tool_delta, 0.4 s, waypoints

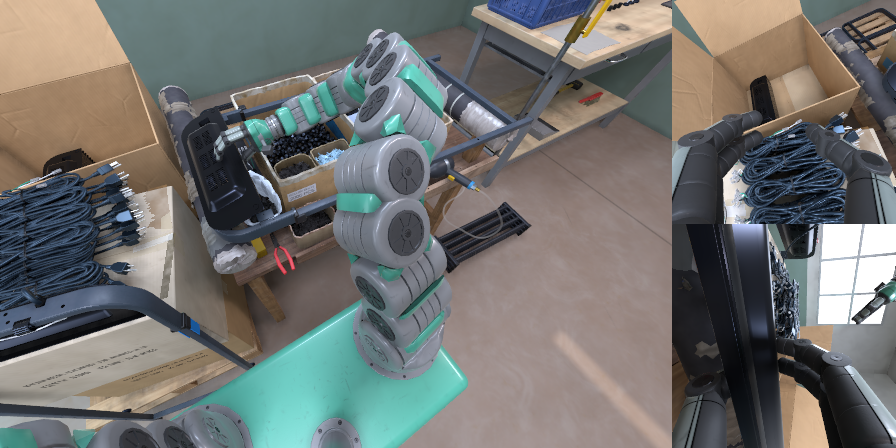R -306 495 540, -87 18 -46, -16 -98 -9, 0, tips 0 -16 140, 12 -2 143, -12 -2 143. L -672 283 403, -36 67 65, 93 31 19, 45, tips 0 31 146, 12 -30 146, -12 -30 147. Camera 1478, 0 84 55, 100 0 0

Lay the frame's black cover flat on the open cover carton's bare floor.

R499540492503500500500t500522489i500473482m500473482 L500500500499500501499t500500500i500500500m500500500
